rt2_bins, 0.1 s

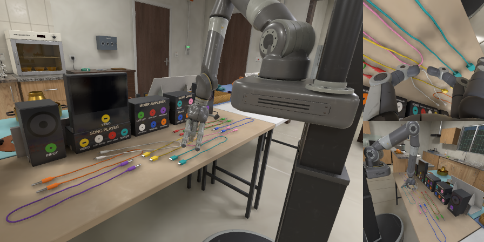R 403 -85 42, 17 14 -98, -46 89 5, 16, tips 0 -21 158, 30 125 157, 0 18 160, -30 125 157. Base. Camera -7 718 437, 47 -82 -32, -86 -51 4

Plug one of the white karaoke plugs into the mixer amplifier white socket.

0 128 128 120 129 128 135 229 128 128 128 128 128 128 128 128 128 128 128 128 128 128 128
